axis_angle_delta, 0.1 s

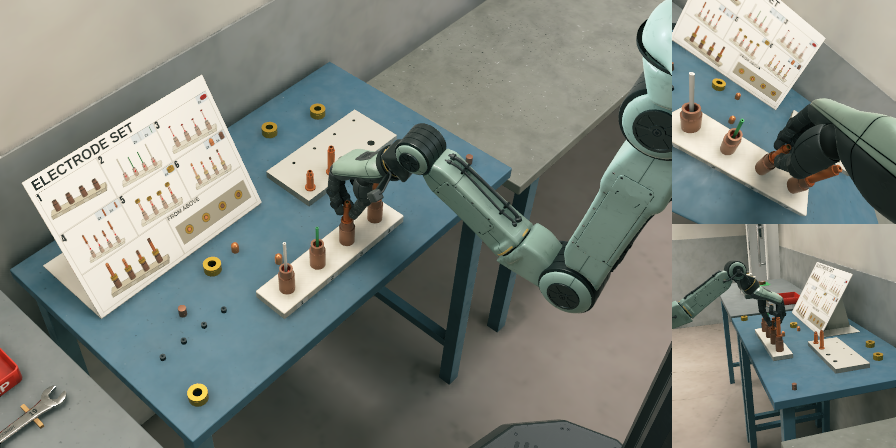R 583 -66 113, 6 4 -100, 94 -32 5, 3, tips 18 46 148, 31 71 150, 7 66 149, -14 51 67. Base. Camera 103 1056 1402, 28 -62 -74, -91 -41 0

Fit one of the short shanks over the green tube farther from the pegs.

position: 0.0 0.0 -0.1; gripper: 0.4; thumb: 0.0 -0.1 0.0; index: 0.0 0.1 0.0; middle: 0.0 0.1 0.0; ring: 0.0 0.0 0.0
base: 0.0 0.0 0.0
